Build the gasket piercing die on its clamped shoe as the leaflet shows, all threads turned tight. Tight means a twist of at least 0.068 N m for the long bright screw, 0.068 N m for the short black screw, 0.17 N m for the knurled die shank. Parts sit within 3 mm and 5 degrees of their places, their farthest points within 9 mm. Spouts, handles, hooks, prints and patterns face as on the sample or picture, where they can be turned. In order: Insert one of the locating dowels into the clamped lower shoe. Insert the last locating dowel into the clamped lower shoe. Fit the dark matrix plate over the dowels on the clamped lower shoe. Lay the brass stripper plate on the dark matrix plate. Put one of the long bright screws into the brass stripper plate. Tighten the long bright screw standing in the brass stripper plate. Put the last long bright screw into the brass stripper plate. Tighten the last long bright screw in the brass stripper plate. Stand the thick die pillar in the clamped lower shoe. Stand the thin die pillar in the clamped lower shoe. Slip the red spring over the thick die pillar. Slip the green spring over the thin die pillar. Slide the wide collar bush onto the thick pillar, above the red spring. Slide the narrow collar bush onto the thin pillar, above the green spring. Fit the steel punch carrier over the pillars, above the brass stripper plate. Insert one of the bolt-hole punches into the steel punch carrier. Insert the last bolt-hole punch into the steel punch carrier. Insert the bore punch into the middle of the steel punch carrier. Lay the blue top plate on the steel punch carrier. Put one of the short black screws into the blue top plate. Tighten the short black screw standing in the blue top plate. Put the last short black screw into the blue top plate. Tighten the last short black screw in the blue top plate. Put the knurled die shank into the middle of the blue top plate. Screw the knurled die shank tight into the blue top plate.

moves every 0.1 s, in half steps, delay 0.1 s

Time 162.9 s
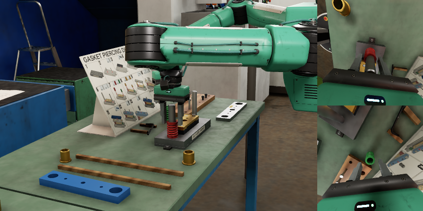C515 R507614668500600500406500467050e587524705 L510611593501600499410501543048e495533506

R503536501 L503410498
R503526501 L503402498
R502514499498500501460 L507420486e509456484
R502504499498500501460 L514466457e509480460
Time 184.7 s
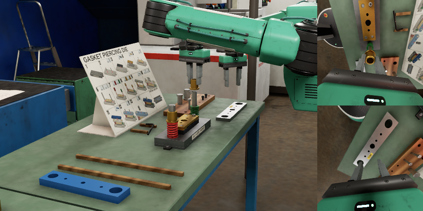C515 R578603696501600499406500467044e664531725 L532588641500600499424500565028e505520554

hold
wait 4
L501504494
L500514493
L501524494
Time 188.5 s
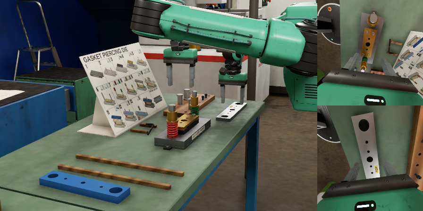C515 R576621687500600499410500543069e655533727 L517586618501600499407501538070e498518531

L445510412500466500500e495502410
R501498497500500500500 L445514412500466500500e498508412
L445518412500466500500e502514414
L445518412500466500500e507514413
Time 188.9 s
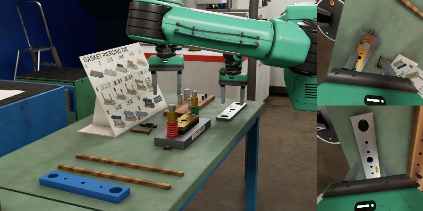C515 R576621687500600499410500544069e655533727 L505589598501600500401501512070e497519509

L445520412500466500500e511514416
L446520413500466500500e513516423
L446522413498466501500e516518427
L446524416498466501500e518518430
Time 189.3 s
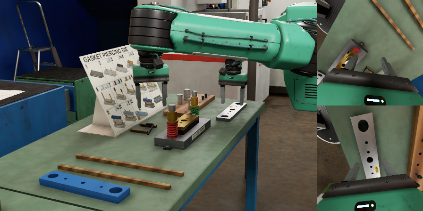C515 R576621687500600499410500544069e655533727 L492594579501600500401501485070e499522490

L447526415500466500500e520520433
L447526415500468500500e522518439
L446526413500468500500e524514443
L446526416500468500500
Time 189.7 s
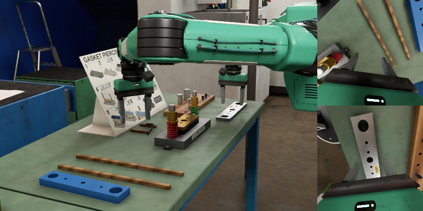C515 R576621687500600499410500544069e655533727 L480600560501600500408501460070e504526474

L446526416500466500500
L447530415500466500500
L447530415498466501500
L447532415498466501500
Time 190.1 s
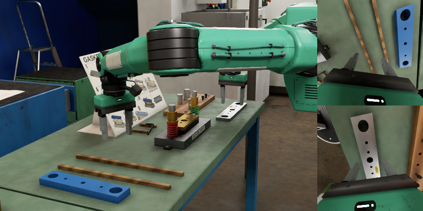C515 R576621687500600499410500544069e655534727 L468606541502600501422502438070e510530462

L447532418500468500500e517510474
L447532418500468500500
L451530420500468500500
L457530430500472500500
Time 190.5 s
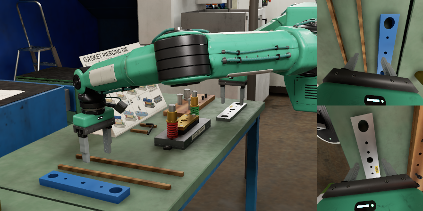C515 R576621687500600499410500544069e655534727 L457613525502600501438502422070e514534456

L465526444498478501500
L477518462498486501500
L488508479499492503500
L497502492
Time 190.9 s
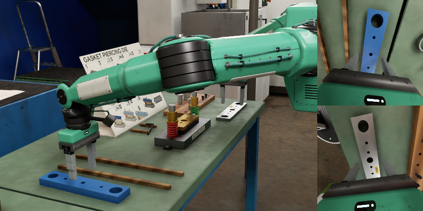C515 R576621687500600499410500544069e655534727 L449619512502600501452501412070e515537454

L502498499500500500500
hold
hold
hold
hold
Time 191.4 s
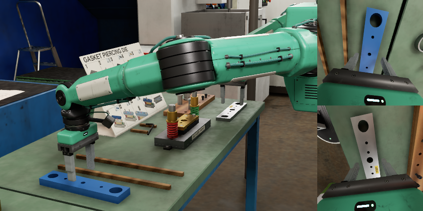C515 R576621687500600499410500544069e655534727 L448620511502600501453501412070e515537453

R503500501 L504498502
hold
hold
R503498501 L501498502
hold
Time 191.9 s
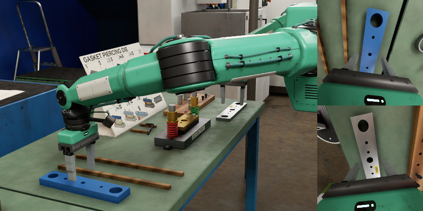C515 R576621687500600499410500544069e655534727 L449620512502600500453501412070e515537453

hold
R502510499
R502524499
R503532501502500499500e484518501
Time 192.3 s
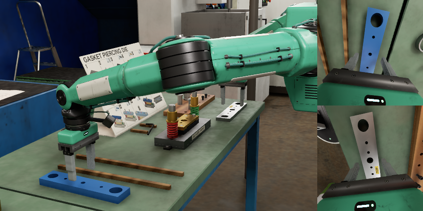C515 R577623687500600499410500544069e655534727 L449620512502600501453501412070e515537454

R503532501e489520502
R503526501
R502516499
R502508499
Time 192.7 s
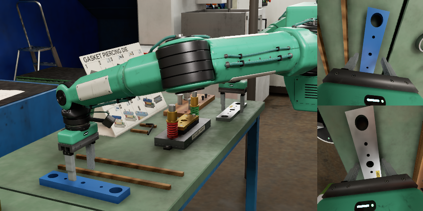C515 R577630687501600500410501544069e653537727 L448620512502600500453501412070e515537454

hold
hold
R502498499500500500460
R502498499500500500460
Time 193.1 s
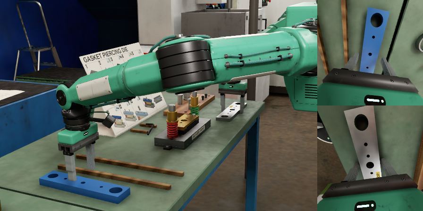C515 R577630687501600500410500544069e652538727 L449620512502600501453501412070e515537454

R500498500500500500460
R501498502500500500490
R503498501500500500490
R503498501500500500490
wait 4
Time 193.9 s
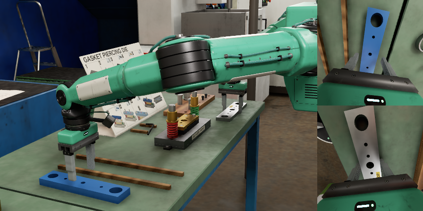C515 R577630687501600500410500544058e652538727 L448620512502600501453501412070e515537454

R502486499
R501472497500498500500
R490448485500484500500
R481432472501468502500
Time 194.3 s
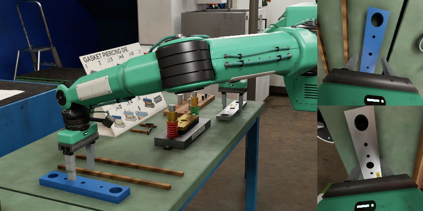C515 R577628687501600500409501542058e653538727 L448620512502600500453501412070e515537454

R474424465499458503500
R473434463498454501500e462472497
R472446461500454500500e453470498
R473454463501454502500e451474495
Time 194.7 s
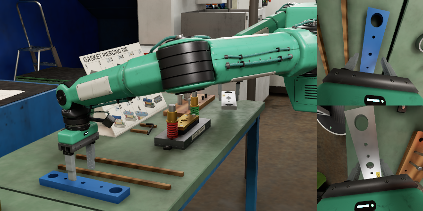C515 R571615679501600500400501509058e648533727 L449620512502600500453501412070e515537453

R473456463501454502500
R474458462500454500500
R472458461500454500500
R473462463501454502500
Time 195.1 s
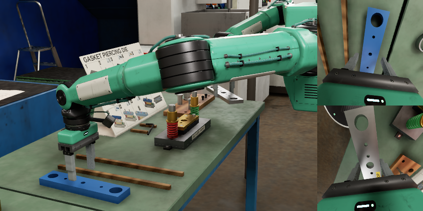C515 R565608672501600500403501477058e637528726 L448620512502600500453501412070e515537454

R474462462501454502500
R474462462500454500500
R473464463500454500500e447480483
R473466463500454500500e449478481
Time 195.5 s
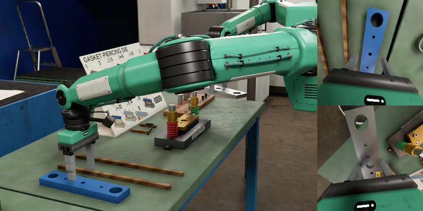C515 R558601664501600500418501443058e627524723 L448620512502600500453501412070e515537454

R474466462500454500500e451480480
R473466463501454502500e454484482
R474468465499454503500e459486482
R475470464498454501500e457486479
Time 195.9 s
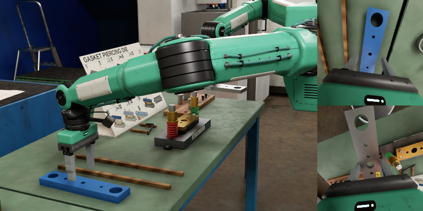C515 R550595654500600501448501415058e616520720 L448620512502600501453501412070e515536453

R474470462500454500500e453488476
R473472463501454502500e456490477
R474474465501454502500e457490476
R475474464500454500500e456492474
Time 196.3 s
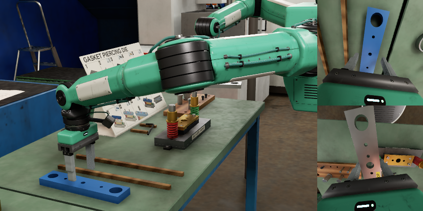C515 R545591647500600500478500402058e606518715 L448620512502600500453501412070e515537453

R475474464500456500500e459492475 L504496499
R475476464499454503500e460494474
R474478465499454503500e459498472
R474480465500454500500e459498472
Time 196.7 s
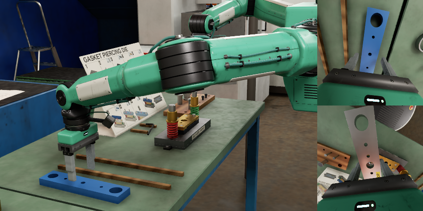C515 R537587638499600500520500402058e597516710 L448620512502600501453501412070e515537453

R475484464500454500500e460496469
R475484464501454502500e461500471
R474486465501454502500e461504471
R474490465500454500500e464504471
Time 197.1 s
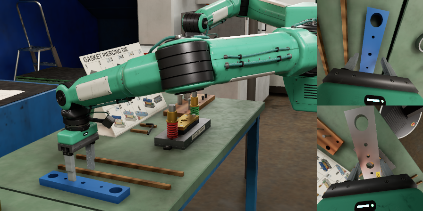C515 R531586630499600500554501416058e589516704 L448620512502600501453501412070e515536453

R475496464500454500500e462510468
R475500464500456500500e463514470
R478506467499460503500e468510471
R481508472499464503500e472510473
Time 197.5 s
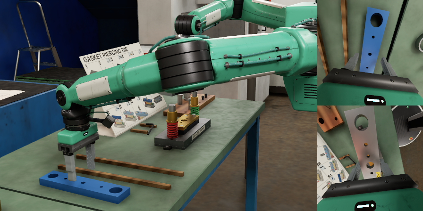C515 R524587621499600500581501441058e580519697 L448620512502600501453501412070e515536453

R488506482500474500500e478510478
R495502489500484500500e486506486
R499498496
hold
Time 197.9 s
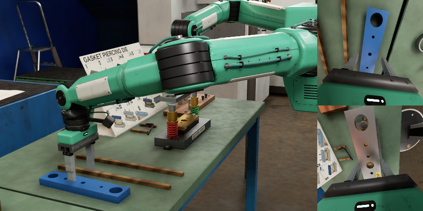C515 R521591617499600499590501457058e576521693 L448620512502600501453501412070e515537453

hold
hold
hold
R506488501
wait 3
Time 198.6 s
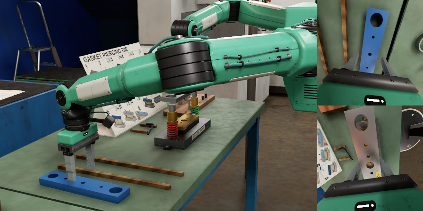C515 R521591617499600499590501456058e576521693 L448620512502600501453501412070e515537453

R504504499502498499500
R506518501502498496500
R506526501
R504524502
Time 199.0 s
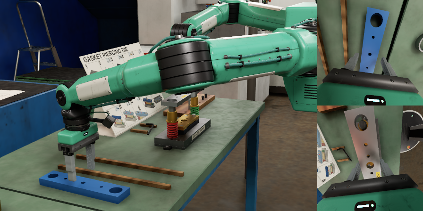C515 R521595617501600500590500457058e575523693 L448620512502600501453501412070e515537453

R504514502
R504504499
R504500499
R504500499
